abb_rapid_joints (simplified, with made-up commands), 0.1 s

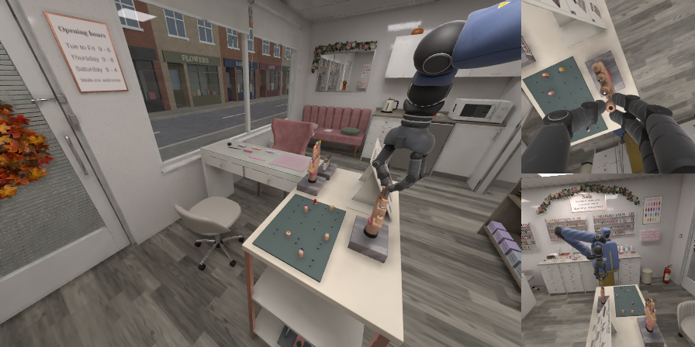R joints 142 31 -128 106 -72 39 -73, 721 -198 1129, 0 0 -100, -65 -76 0, 6, tips 0 -15 177, 15 15 178, -15 13 178. Torso joints 568. Camera 142 26 1412, 83 30 -47, 34 -94 -1
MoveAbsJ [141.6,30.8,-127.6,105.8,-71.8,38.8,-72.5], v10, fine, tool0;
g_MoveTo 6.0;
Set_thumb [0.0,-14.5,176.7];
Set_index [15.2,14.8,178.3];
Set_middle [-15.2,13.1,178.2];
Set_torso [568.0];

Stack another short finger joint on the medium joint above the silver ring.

MoveAbsJ [141.4,30.8,-127.6,105.9,-71.7,38.7,-72.4], v20, fine, tool0;
g_MoveTo 0.0;
Set_thumb [0.0,-11.0,175.5];
Set_index [15.2,12.6,177.7];
Set_middle [-15.2,10.1,177.0];
